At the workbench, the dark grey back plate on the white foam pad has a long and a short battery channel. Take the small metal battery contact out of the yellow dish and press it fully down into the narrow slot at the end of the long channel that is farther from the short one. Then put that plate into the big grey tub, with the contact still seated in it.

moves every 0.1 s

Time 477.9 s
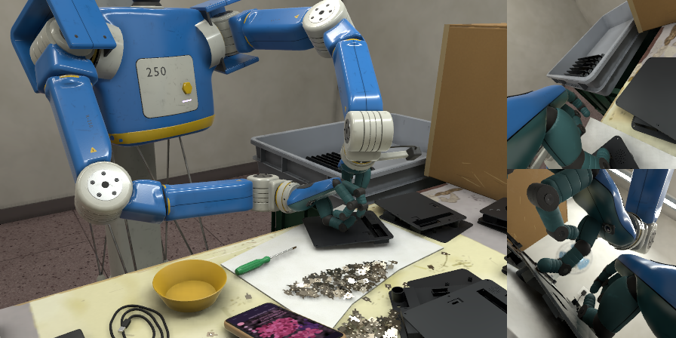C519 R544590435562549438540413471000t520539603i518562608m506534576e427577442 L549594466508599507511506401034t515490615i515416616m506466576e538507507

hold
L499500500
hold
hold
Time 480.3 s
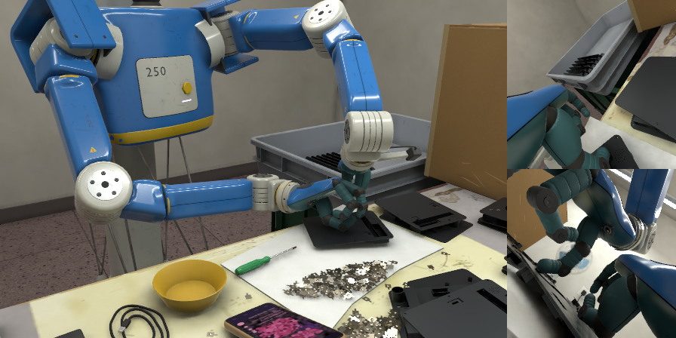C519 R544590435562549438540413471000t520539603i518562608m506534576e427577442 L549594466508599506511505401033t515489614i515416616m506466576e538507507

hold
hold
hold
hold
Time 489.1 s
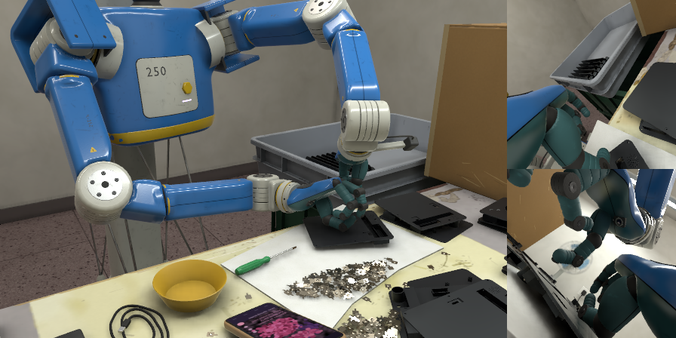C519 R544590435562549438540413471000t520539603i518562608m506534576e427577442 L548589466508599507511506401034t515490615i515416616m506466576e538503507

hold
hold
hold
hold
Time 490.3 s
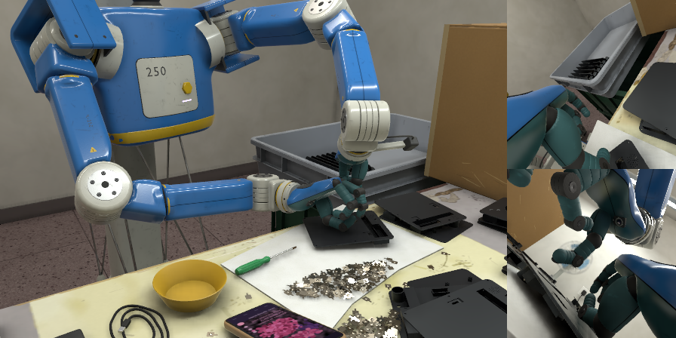C519 R544590435562549438540413471000t520539603i518562608m506534576e427577442 L548589466508599507511506401034t515490615i515416616m506466576e538503507

hold
hold
hold
hold
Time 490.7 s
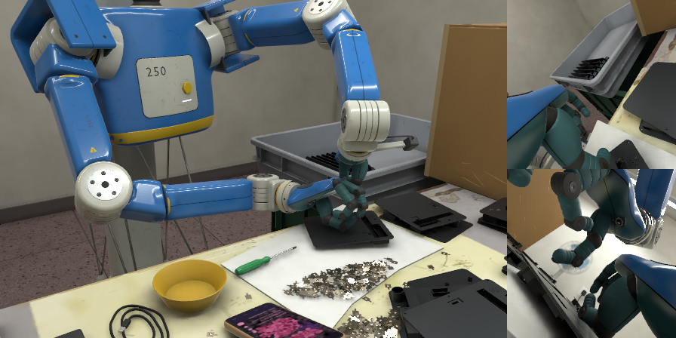C519 R544590435562549438540413471000t520539603i518562608m506534576e427577442 L548589466508599507511506401034t515490615i515416616m506466576e538503507

hold
hold
hold
hold
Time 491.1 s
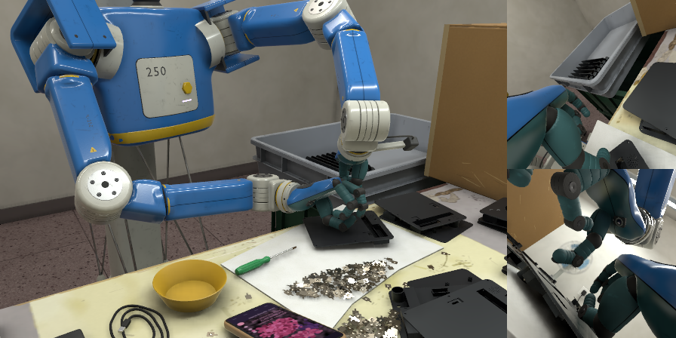C519 R544590435561549438540413471000t520539603i518562608m506534576e427577442 L548589466508599507511506401034t515490615i515416616m506466576e538503507

hold
hold
hold
hold
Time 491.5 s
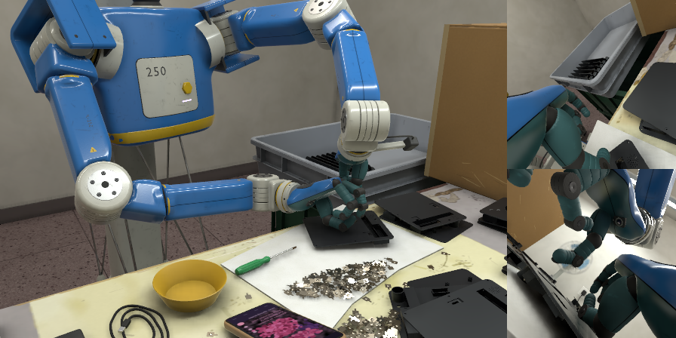C519 R544590435561549438540413471000t520539603i518562608m506534576e427577442 L548589466508599507511506401034t515490615i515416616m506466576e538503507

hold
hold
hold
hold
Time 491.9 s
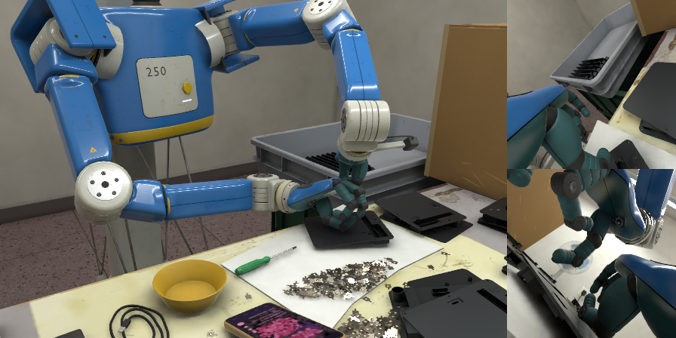C519 R544590435561549438540413471000t520539603i518562608m506534576e427577442 L548589466508599507511506401034t515490615i515416616m506466576e538503507

hold
hold
hold
hold
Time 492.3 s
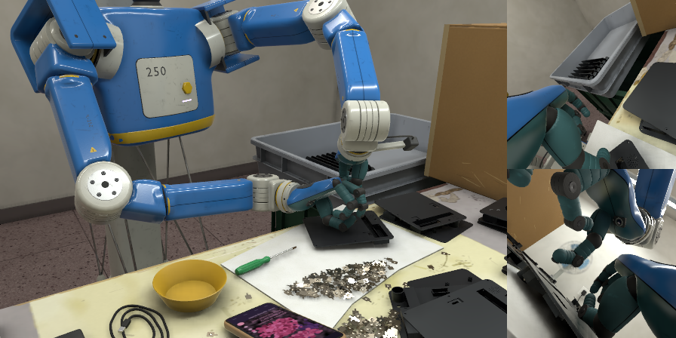C519 R544590435561549438540413471000t520539603i518562608m506534576e427577442 L548589466508599507511506401034t515490615i515416616m506466576e538503507

hold
hold
hold
hold
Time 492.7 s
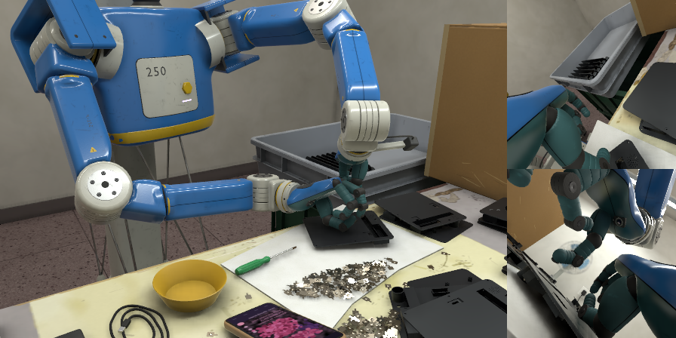C519 R544590435561549438540413471000t520539603i518562608m506534576e427577442 L548589466508599507511506401034t515490615i515416616m506466576e538503507

hold
hold
hold
hold
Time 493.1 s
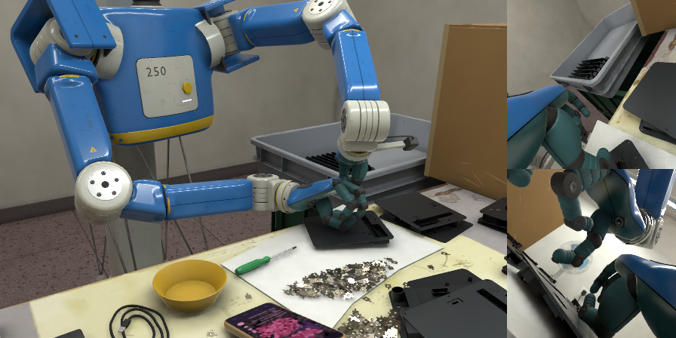C519 R544590435561549438540413471000t520539603i518562608m506534576e427577442 L548589466508599507511506401034t515490615i515416616m506466576e538503507

hold
hold
hold
hold
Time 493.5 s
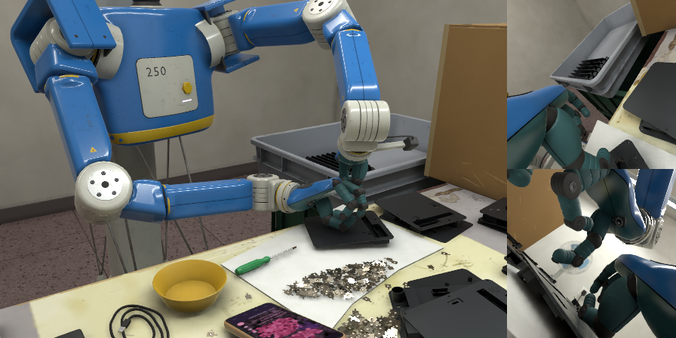C519 R544590435561549438540413471000t520539603i518562608m506534576e427577442 L548589466508599507511506401034t515490615i515416616m506466576e538503507

hold
hold
hold
hold
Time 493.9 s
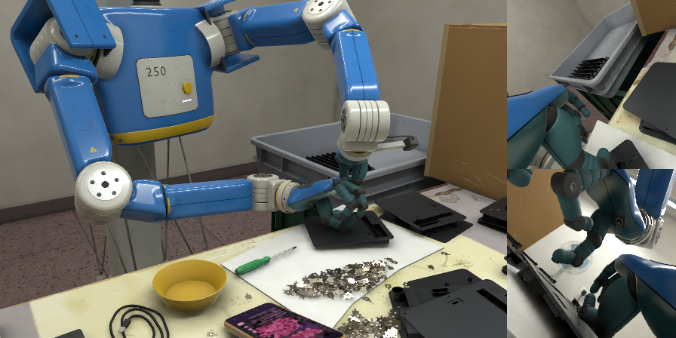C519 R544590435561549438540413471000t520539603i518562608m506534576e427577442 L548589466508599507511506401034t515490615i515416616m506466576e538503507

hold
L501501500497501500500
L502503500495501500500
L503504500493502499500
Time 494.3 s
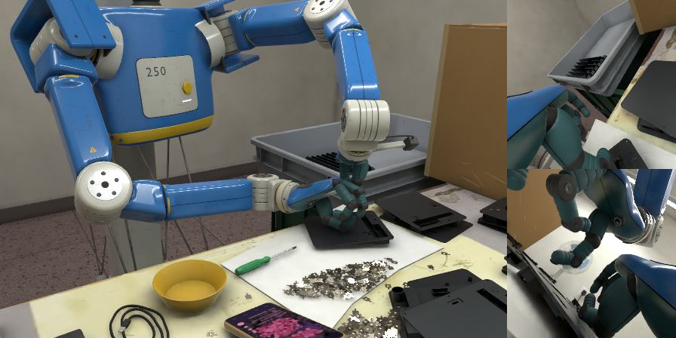C519 R544590435562549438540413471000t520539603i518562608m506534576e427577442 L548590466508600503510502401034t515490615i515416616m506466576e539502508

L503505500493502499500
L503505500493503499500
L503505500493502500500
L502504500495502500500
